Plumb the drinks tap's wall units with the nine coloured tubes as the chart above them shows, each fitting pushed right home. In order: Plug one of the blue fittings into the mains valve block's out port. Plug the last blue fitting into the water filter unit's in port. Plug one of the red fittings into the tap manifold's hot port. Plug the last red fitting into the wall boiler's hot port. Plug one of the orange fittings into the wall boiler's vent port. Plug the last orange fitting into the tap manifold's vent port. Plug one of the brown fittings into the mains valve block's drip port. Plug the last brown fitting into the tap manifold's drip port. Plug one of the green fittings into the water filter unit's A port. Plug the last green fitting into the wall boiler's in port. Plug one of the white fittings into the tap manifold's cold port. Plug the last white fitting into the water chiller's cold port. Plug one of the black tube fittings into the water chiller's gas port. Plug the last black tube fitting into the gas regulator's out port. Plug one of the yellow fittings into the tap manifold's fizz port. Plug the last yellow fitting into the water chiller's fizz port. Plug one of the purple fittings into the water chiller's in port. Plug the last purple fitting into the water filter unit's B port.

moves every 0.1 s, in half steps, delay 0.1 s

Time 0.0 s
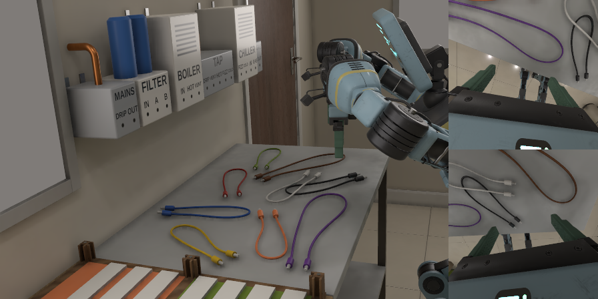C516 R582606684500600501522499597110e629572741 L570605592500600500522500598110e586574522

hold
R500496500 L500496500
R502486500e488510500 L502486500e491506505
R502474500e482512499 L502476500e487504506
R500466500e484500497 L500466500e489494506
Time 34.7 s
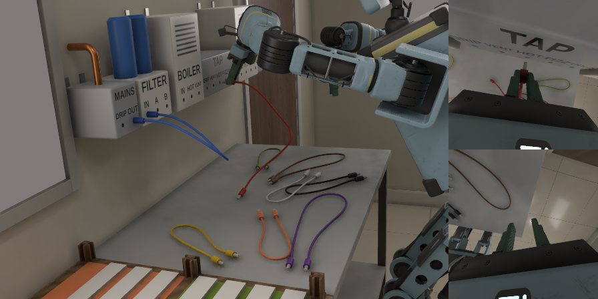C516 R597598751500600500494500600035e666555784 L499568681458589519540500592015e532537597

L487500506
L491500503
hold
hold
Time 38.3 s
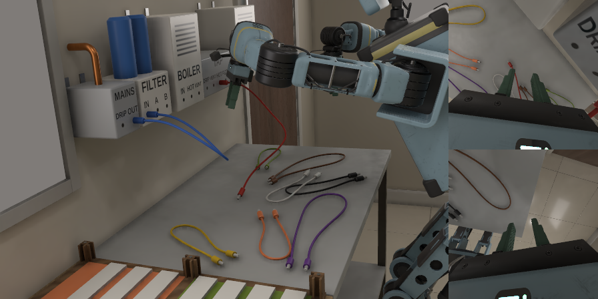C516 R597599751500600500494500600035e666556785 L498588650474596494474499597035e529545580

L501608460507448485500
L506610468509448485500
L507614473509448485500
L506614479511448486500e502556480
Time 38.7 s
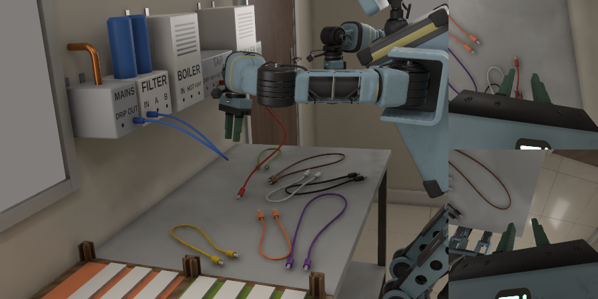C516 R597598751500600500494500600035e666556785 L499609643487599492442499582035e528555575

L505614485512450488500e503552482
L508604491510458492500
L507592495507466493500
L504564501507478497500
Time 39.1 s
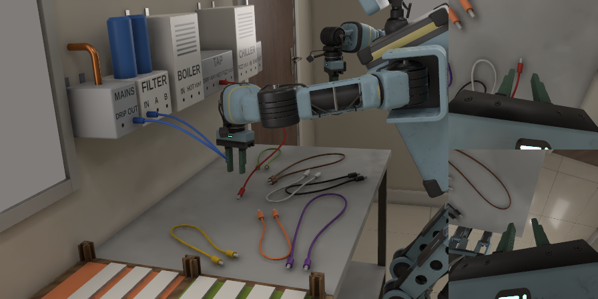C516 R597599751500600500494500600035e666555785 L500633640498600496418500557035e529567571

L504540503
L502518502502498500500
hold
hold
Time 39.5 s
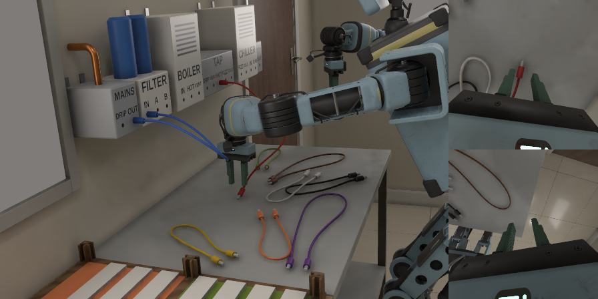C516 R597598751500600500494500600035e666555784 L501641640499600498414500550035e529573571

L500498500
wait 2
L506516501509502497500
L512532502515504495500
L511536504511504496500
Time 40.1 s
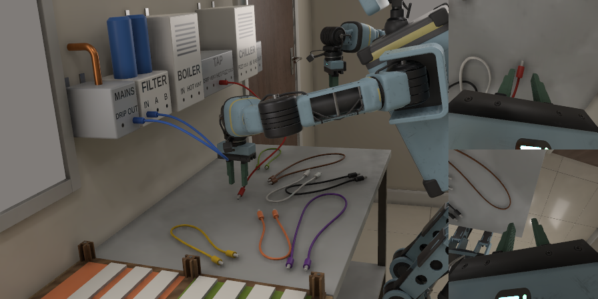C516 R597599751500600500494500600035e666555784 L501642640500600501414499551035e530574570

L507528507
L505520507
L501512504
hold
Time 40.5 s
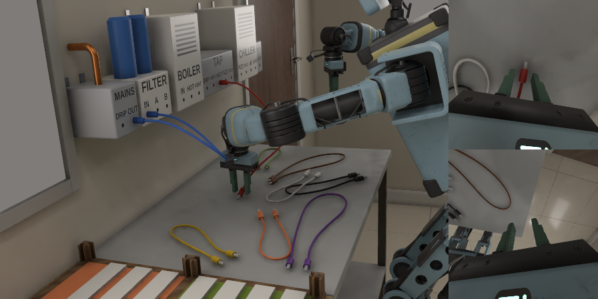C516 R597599751500600500494500600035e666555785 L503649642502600506415498552035e531578569

R500500500
L502500500500500500465
hold
L500500500
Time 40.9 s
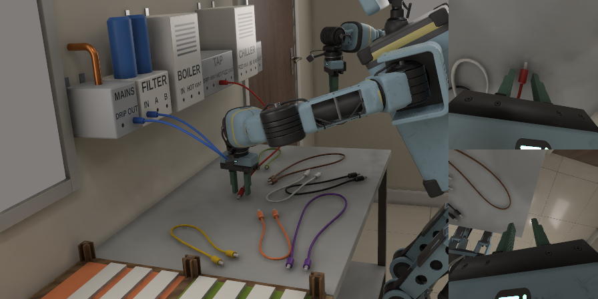C516 R597599751500600500494500600035e666555784 L503649642501600506415498552033e531578569

hold
hold
hold
L500480500e498484498
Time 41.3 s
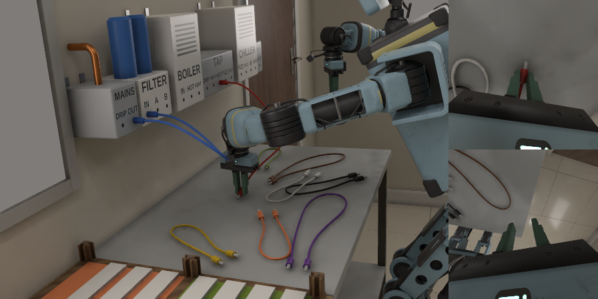C516 R597599751500600500494500600035e666555784 L503649642502600506415498552015e531578569

L498456498500504500500e497474493
L497426493493522505500e495458495
L497404485486540508500e492444499
L491388480483550513500
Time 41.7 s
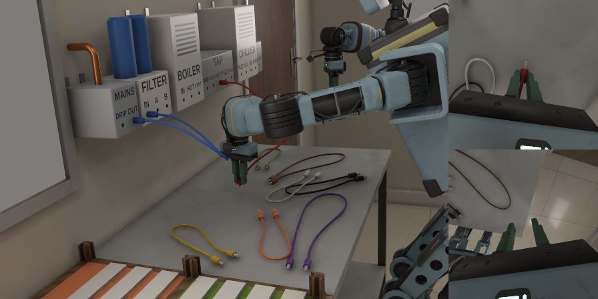C516 R597599751500600500494500600035e666555784 L503634640498600501424498566015e530569568

L492390476483556515500
L488390476485560518500
L486392473486562520500
L485392471490560523500e514442464
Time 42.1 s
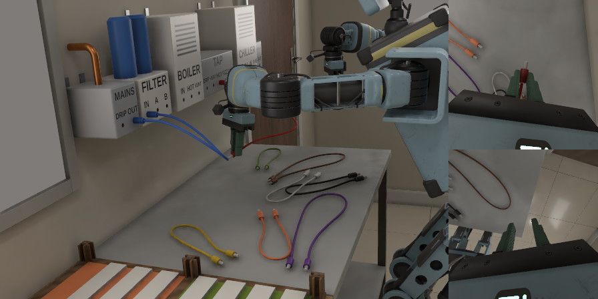C516 R597599751500600500494500600035e666556785 L500610635483598494461499592015e530557564

L485392471492560523500
L487392469494560523500
L489396468498560524500
L489392470502560525500
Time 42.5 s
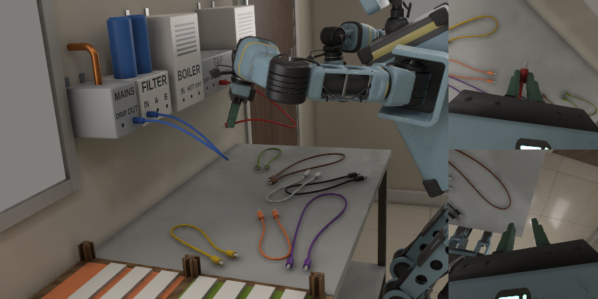C516 R597599751500600500494500600035e666555784 L498589629466594501501499600015e534549557

L486398473502558523500e532476447
L461430491502540514500e516480478
L437464511503522509500
L442488520
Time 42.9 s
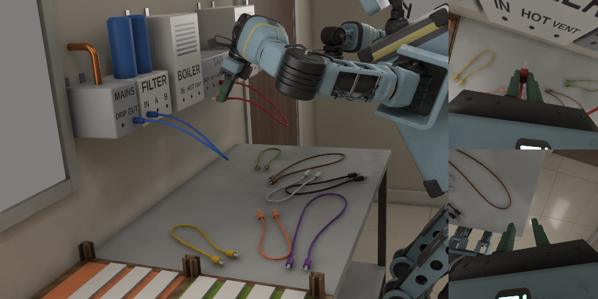C516 R597598751500600500494500600035e666556784 L489570626457588518537500593015e539544548

L461500515500502502500
L483502507
hold
hold
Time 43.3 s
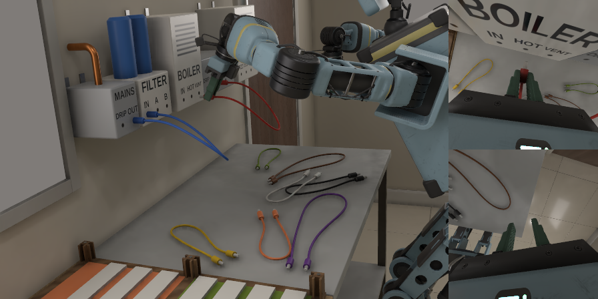C516 R597598751500600500494500600035e666556785 L484570628456588518538500592015e537544551

hold
hold
hold
hold
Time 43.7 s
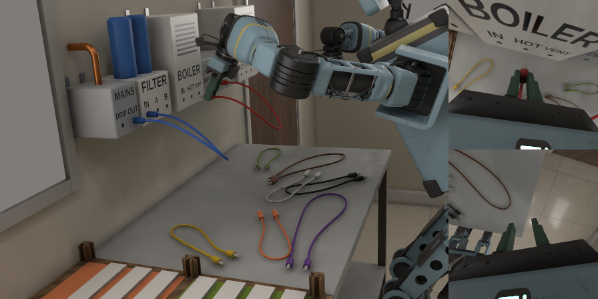C516 R597599751500600500494500600035e666556785 L484570628456588518538500592015e537544551

hold
hold
hold
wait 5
L486498498500502500500
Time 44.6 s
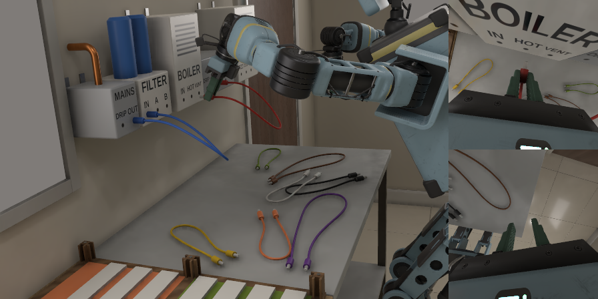C516 R597599751500600500494500600035e666556785 L484570628456588518538500593015e537544551

L472494497
L473496501
L479500506
L483500507
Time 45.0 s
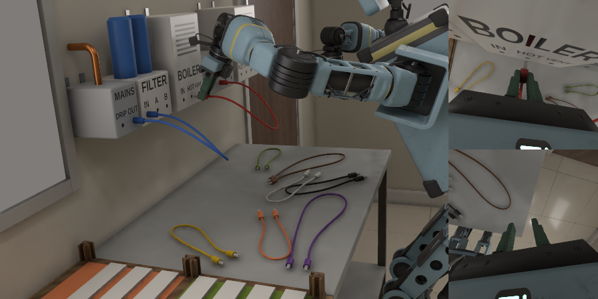C516 R597599751500600500494500600035e666556785 L479570628456588518539500592015e536544552

L487500506
L493500505
L496500501
hold
hold
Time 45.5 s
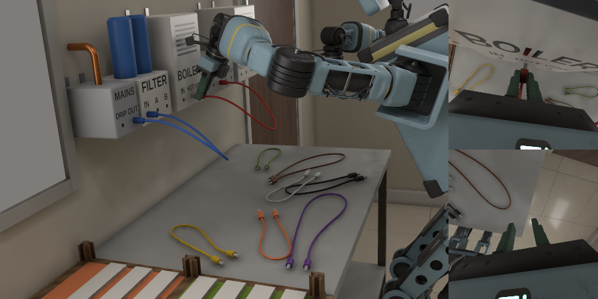C516 R597598751500600500494500600035e666556785 L477569629456588518539500592015e535544555

L489500502
L483500507
L478500508
L480500509
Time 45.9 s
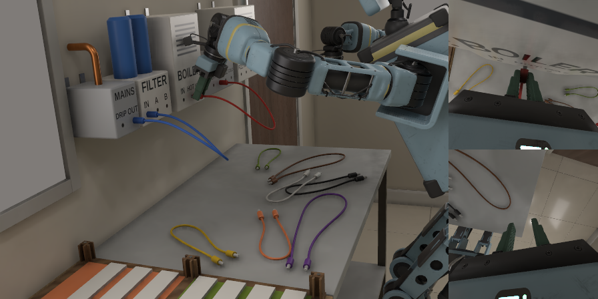C516 R597598751500600500494500600035e666556784 L476569630457589518539500592015e535544557

L476502508
L474502510
hold
hold
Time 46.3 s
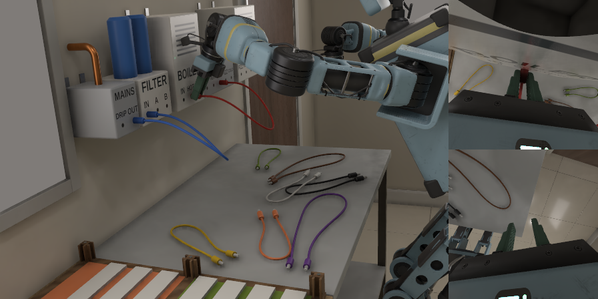C516 R598598751500600500494500600035e666556784 L475569630458589518539500592015e534544558

hold
L491500503
L502500498
L504500499
hold
